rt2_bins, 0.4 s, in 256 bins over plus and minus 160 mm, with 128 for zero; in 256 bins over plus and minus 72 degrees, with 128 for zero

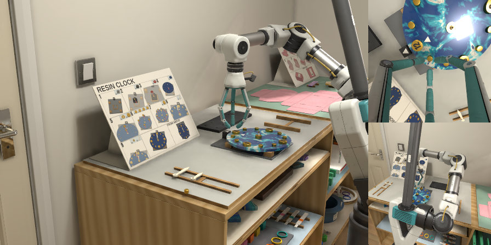R 499 159 927, 0 0 -100, -59 80 0, 25, tips 0 -19 200, 16 9 199, -16 10 200. Base. Camera -315 1467 1418, 60 -74 -30, -78 -63 0

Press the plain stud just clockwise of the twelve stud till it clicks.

0 126 94 121 128 128 128 219 128 128 128 128 128 128 128 128 128 128 128 128
